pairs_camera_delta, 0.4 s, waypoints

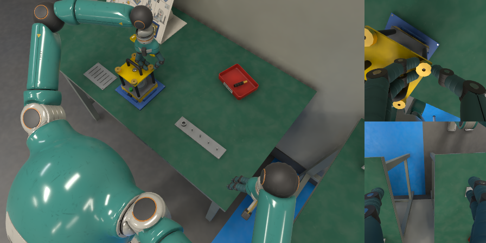R 202 223 740, 2 44 90, -76 -57 30, 126, tips 0 -75 146, 12 74 147, -12 74 147. L -123 -219 1032, 2 46 89, 98 18 -11, 17, tips 0 17 145, 12 -17 146, -12 -17 146. Base. Camera 968, -2 -46 -89

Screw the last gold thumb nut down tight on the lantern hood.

R: position x=+0 y=+0 z=+0 index index_x=+0 index_y=+0 index_z=+0 | L: position x=-1 y=+1 z=-2 rotation rx=+1.0 ry=+18.7 rz=+36.6 grip=-17 thumb thumb_x=+0 thumb_y=-20 thumb_z=-9 index index_x=+0 index_y=+17 index_z=-7 middle middle_x=+0 middle_y=+18 middle_z=-7 | base forward=+0 left=+0 turn_left=+0.0
